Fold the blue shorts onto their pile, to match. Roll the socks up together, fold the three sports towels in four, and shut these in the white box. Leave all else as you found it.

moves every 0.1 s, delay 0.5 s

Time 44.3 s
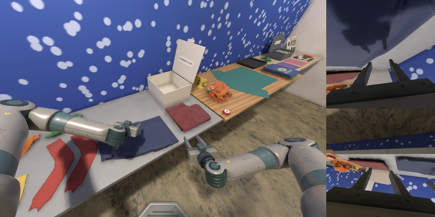C543 R541648346491547588401503488064e630603299 L451647370504566575404481522066e371568316 E500543

R485498507488498498500e491482521 L497494505490510510500
R485498505487497498503e489479522 L497495505490510511500
R483498503485496498500 L496494505489510511500
R483497501483496498504 L496494505489510512500
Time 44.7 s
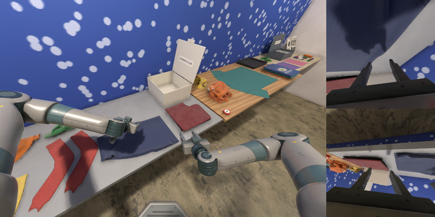C543 R536648353490550586401503487067e626602305 L450646372503574567409473533066e372560318 E500543

R483496499482496497500 L496493505489511512500
R483497498482496497500 L496494504489511512504e514484508
R483497497482496498500 L496494504489511512500e514487508
R483497496483497498503 L496495503489510512504
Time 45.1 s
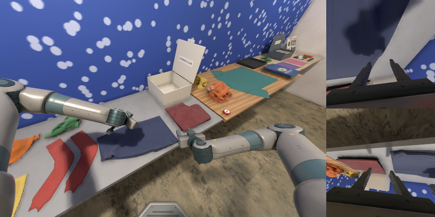C543 R530648356489565575402503482071e622595312 L448644374500583556420466550069e375549320 E500543

R484497496485497498500 L496495503489510512500
R484498495487497498500 L497496502489510511500
R485499496489496498500 L497497501489510511500
R484499495491495497500 L498498501490511510500
